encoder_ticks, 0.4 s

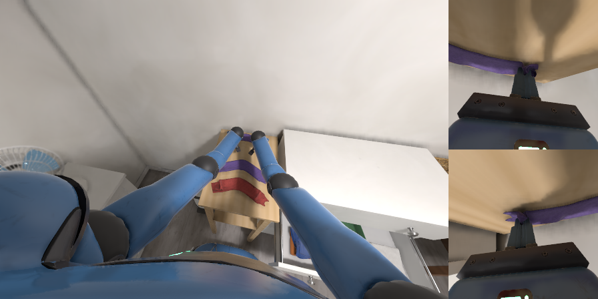R joints -16 46 35 -27 -50 44, 787 -92 317, 61 -18 -77, 28 96 0, 4. L joints -15 49 30 -24 -45 39, 798 91 317, 62 13 -77, -21 98 0, 3. Torso joints 697. Base. Head 11 52. Camera 102 15 1054, 61 12 -78, 20 -98 0
1866,2574,2448,1746,1480,2547,4,1878,2602,2390,1773,1535,2495,3,697,0,0,2048,2178,2635

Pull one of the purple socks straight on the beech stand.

1864,2503,2648,1793,1363,2476,6,1876,2528,2602,1820,1398,2420,0,697,0,0,2048,2179,2635
